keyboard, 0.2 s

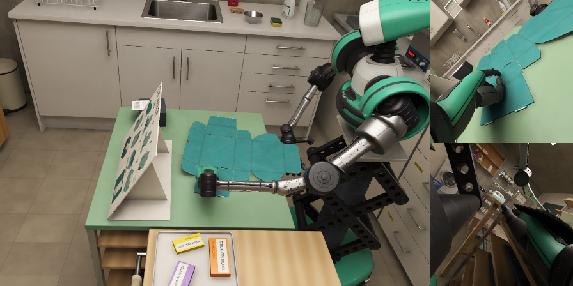R 399 962 1078, -5 77 -63, -7 -64 -77, 28, tips 55 104 74, 27 141 100, 4 153 102, -17 142 101, -40 122 86. L 64 894 926, 0 96 28, -3 28 -96, 0, tips 33 -78 95, 30 -117 118, 5 -40 64, -10 -38 58, -22 -38 55. Base. Camera 1683, 5 60 80, 100 -9 0

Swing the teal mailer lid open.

R> a9 r40 w2 i2 e1 x1 L> index 0 1 0
